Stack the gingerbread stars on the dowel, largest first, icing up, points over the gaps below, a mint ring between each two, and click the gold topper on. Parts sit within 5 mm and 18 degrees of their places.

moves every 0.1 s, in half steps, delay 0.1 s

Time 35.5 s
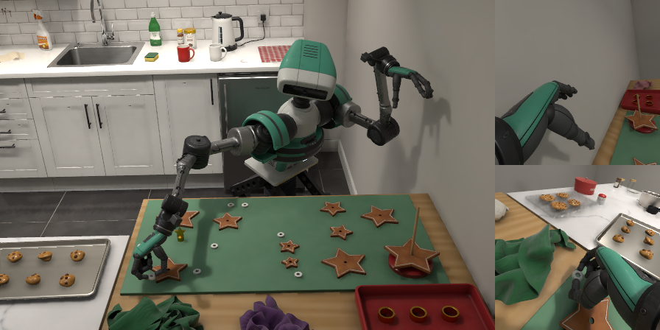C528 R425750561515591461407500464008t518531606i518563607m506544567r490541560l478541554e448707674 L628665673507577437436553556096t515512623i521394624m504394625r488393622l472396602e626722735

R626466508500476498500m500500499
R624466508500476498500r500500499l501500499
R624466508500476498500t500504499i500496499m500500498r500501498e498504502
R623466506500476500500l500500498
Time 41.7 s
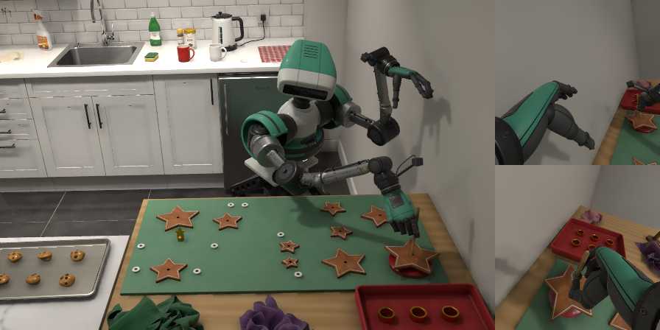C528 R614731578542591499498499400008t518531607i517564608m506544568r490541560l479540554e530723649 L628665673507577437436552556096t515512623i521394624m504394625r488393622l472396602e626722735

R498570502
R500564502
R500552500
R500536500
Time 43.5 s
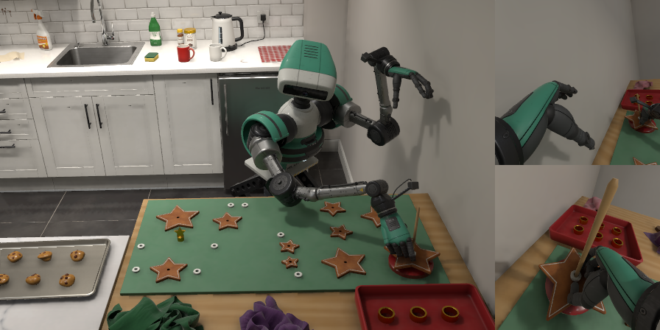C528 R613748578542591499498500400022t517522607i516573608m506544570r490541562l479539556e525733649 L628665673507577437436552556096t515512623i521394624m504394625r488393622l472396602e626722735

R401450517502492500500t499495500i499504500m500500502r500500502l500500502
R385460529502492500500t498489508i498510508m500500501e384504493
R378470540502492500500t499487514i499515517l500500502e371502501
R377474546502490500500t499484515i500517515m500500501e369496513
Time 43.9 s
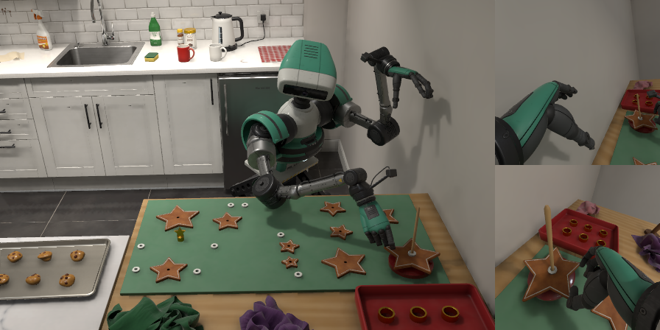C528 R594738582542591501503499400031t516515609i515579611m506544573r490540565l478539558e507733646 L628665673507577437436552556096t515512623i521394624m504394625r488393622l472396602e626722735

R379476548502490500500t500482509i501514507r500500501
R379474548500490500500t501488504
R379478548502490502500t500494501i500505500
R381476548502490502500t500497500i500503500
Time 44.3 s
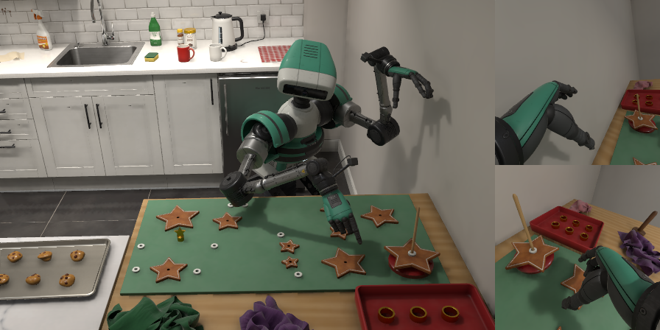C528 R569733591543590503509499400063t516494625i515599625m506544574r490540566l478539560e479731651 L628665673507577437436552556096t515512623i521394624m504394625r488393622l472396602e626722735

R389476547502490500500e367380590
R395476546500490500500e392370607
R388476545502492500500e413394619
R380476546502492500500e431426621
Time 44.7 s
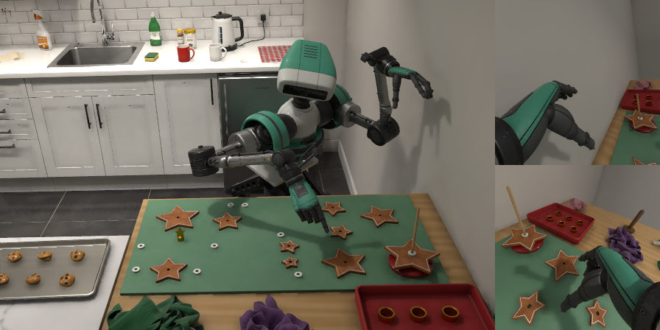C528 R545729601542591506516499401066t516491624i515601625m506544574r490540566l478539560e452709669 L628665673507577437436552556096t515512623i521394624m504394625r488393622l472396602e626722735

R377478546502492500500
R375484547502492500500
R375490549502490500500
R375498549500490500500
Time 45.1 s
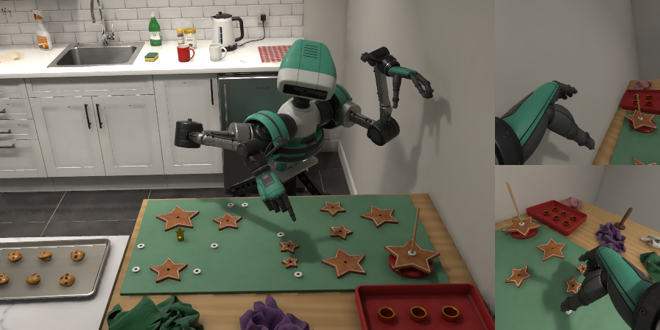C528 R520725611541591508521500402066t516491624i515601625m506544574r490540566l478539560e440698694 L628665673507577437436553556096t515512623i521394624m504394625r488393622l472396602e626722735

R375506549500490500500
R375512549502490502500
R377520548502490502500e486552572
R379528548502490502500e490572553
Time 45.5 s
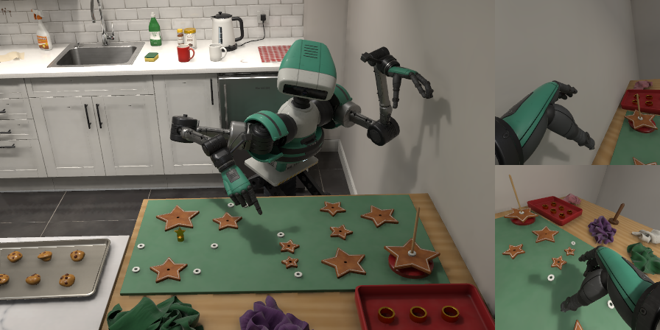C528 R494726621541591511527499404066t515491624i515601625m506544574r490540566l478539560e434704714 L628665673507577437436552556096t515512623i521394624m504394625r488393622l472396602e626722735

R379532546502492500500e494598537
R379536546500492500500e501602524
R380538546500490502500e508602513
R381540548502490502500e510584503
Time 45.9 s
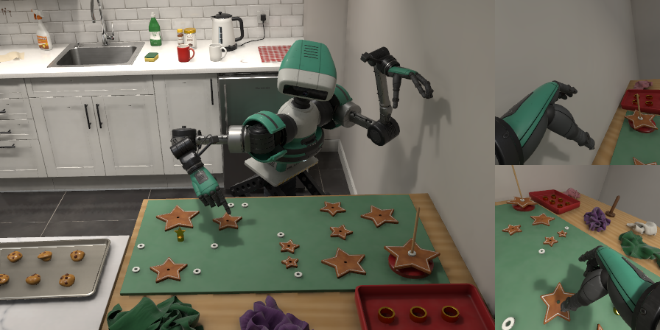C528 R469732631541590513533499406066t516491624i515601625m506544574r490540566l478539560e433722724 L628665673507577437436552556096t515512623i521394624m504394625r488393622l472396602e626722734

R383542548502490502500e509550509
R381544548502490502500e507528511
R384544546502492502500e504520498
R392542543502492502500
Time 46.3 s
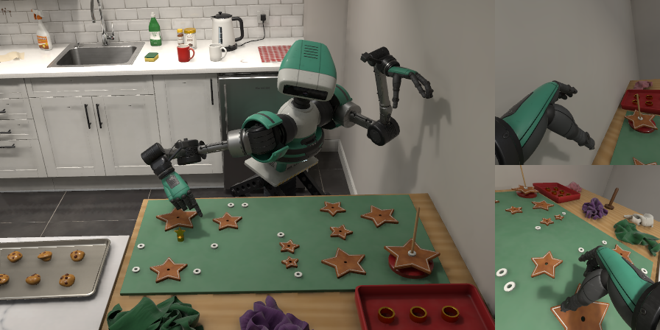C528 R444741641539591516540499408066t515491624i515601625m506544574r490540566l478539560e435735726 L628665673507577437436553556096t515512623i521394624m504394625r488393622l472396602e626722734

R413534534500492502500
R440524525
R467512512
hold
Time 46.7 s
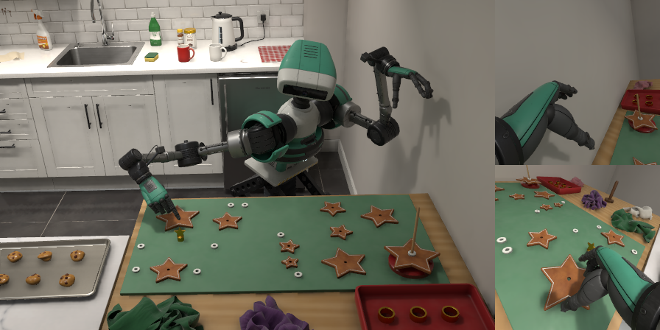C528 R426748648538591518544499410066t515491624i515601625m506544574r490540566l478539560e435736725 L628665673507577437436553556096t515512623i521394624m504394625r488393622l472396602e626722735

R498500500502498500500
hold
R500500500500500500500
hold
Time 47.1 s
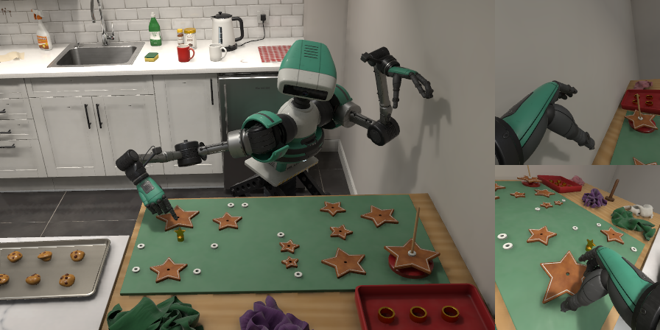C528 R424749649538590519545500411066t516491624i515601625m506544574r490540566l478539560e435736725 L628665673507577437436553556096t515512623i521394624m504394625r488393622l472396602e626722735

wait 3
Rt500499500i500502499
Rt500498500i500504499
Rt500497499i500505498
hold
hold
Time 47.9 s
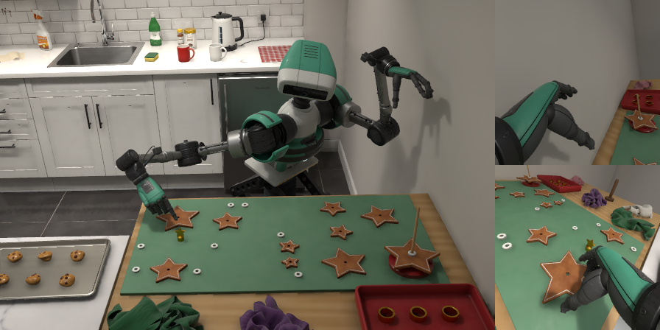C528 R424749648538591519544500410069t515489623i515602625m506544574r490540566l478539560e435736725 L628665673507577437436553556096t515512623i521394624m504394625r488393622l472396602e626722735

hold
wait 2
R505506493
R511516487500498500500
R512528482
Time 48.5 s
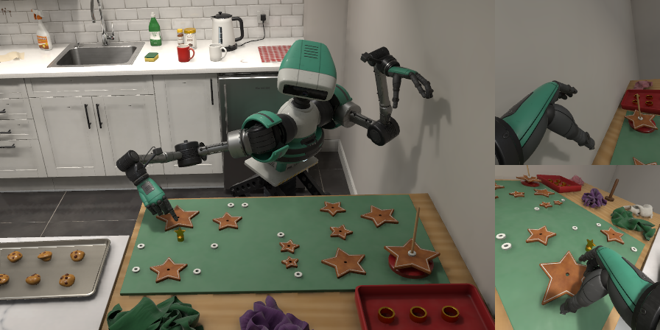C528 R425750648538591519544500410070t516488623i515601625m506544574r490540566l478539560e435736725 L628665673507577437436553556096t515512623i521394624m504394625r488393622l472396602e626722735

R512534484
R507528491
R502520498
hold
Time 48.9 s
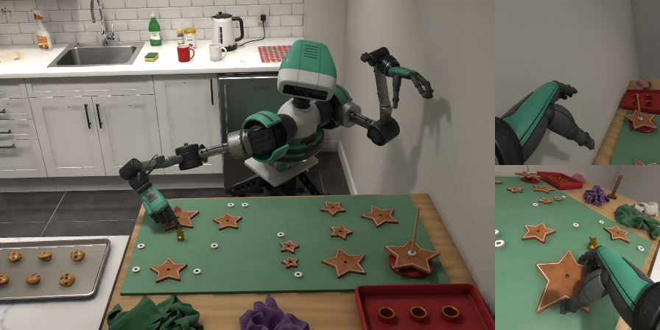C528 R427756645538590519545500411070t516488623i515601625m506544574r490540566l478539560e435738724 L628665673507577437436552556096t515512623i521394624m504394625r488393622l472396602e626722735

hold
Ri499505498
Rt499500500i499506498
hold
Ri499506498
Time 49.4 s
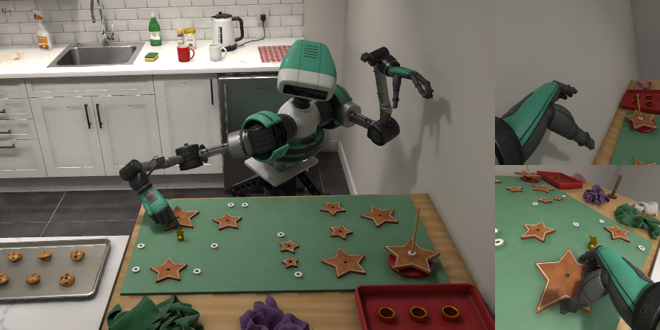C528 R427757645538591519545500411071t516488623i515603625m506544574r490540566l478539560e435739724 L628665673507577437436553556096t515512623i521394624m504394625r488393622l472396602e626722735

Ri500503499
hold
Rt499508502i500497501
R500502500t499514502i500490503
R500504500t499517501i500487502
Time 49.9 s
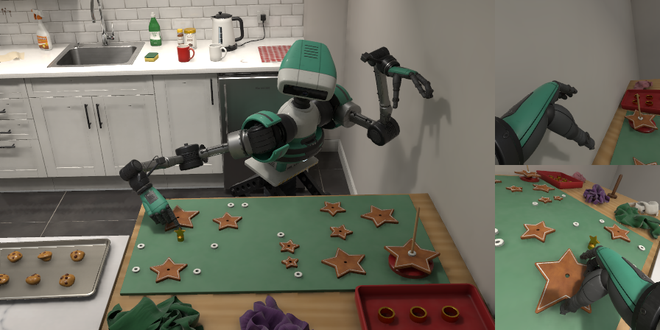C528 R427757645538591519545500411073t516488623i515608623m506544574r490540566l478539560e435739724 L628665673507577437436553556096t515512623i521394624m504394625r488393622l472396602e626722735

R500504500i500486501
R500504500t499515501i500485501
Rt498500500i499484501
Rt498506500i500493501
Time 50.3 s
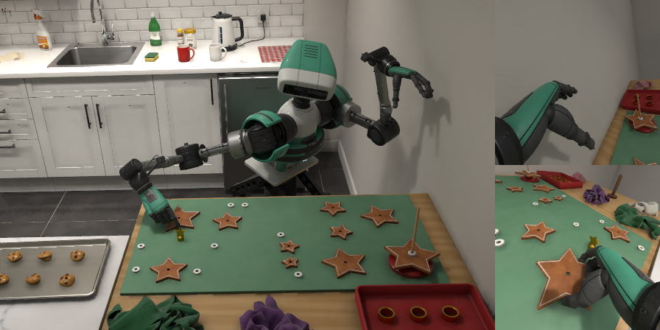C528 R427756645538591519545500411055t517500624i516596624m506544574r490540566l478539560e435739724 L628665673507577436436553556096t515512623i521394624m504394625r488393622l472396602e626722735

Rt498514501i500487502m500500498r500500498l501501498
Rt499523500i501482501m500500497r500500497
Rt499524500i501480501m500500497l501500497
Rm500500497r500500497l501500497
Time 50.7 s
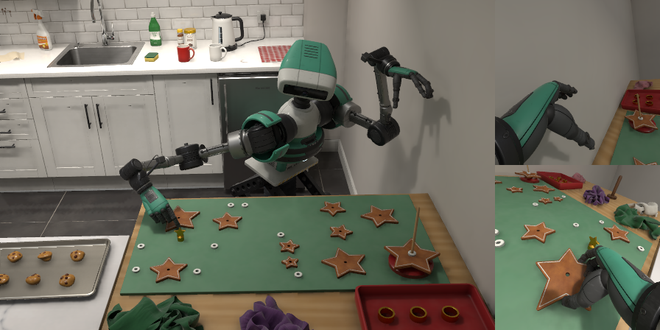C528 R427756645538591519545500411054t517500624i515594625m506544573r491540564l479540558e435739724 L628665673507577437436553556096t515512623i521394624m504394625r488393622l472396602e626722735

Rt499522500m500500497r500500497
Rm500500497l500500498
Rm500500497r499500497l500500498
hold
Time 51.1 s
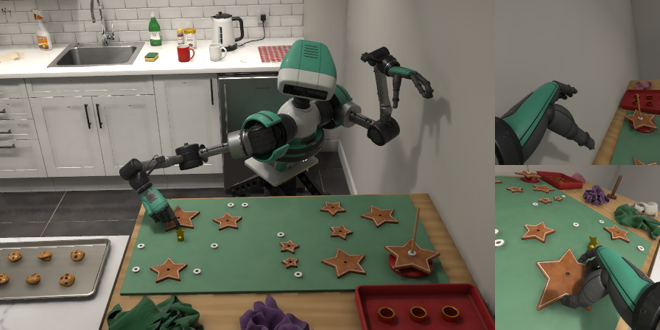C528 R427756645538591519545500411054t517501624i516594625m506544568r490540560l479540555e435739724 L628665673507577437436553556096t515512623i521394624m504394625r488393622l472396602e626722735

Rm500500497r500501497l500501498
R500504500
R502492498m500500497r500501498l500501498
R508474497500502500500
R529448489500506500500
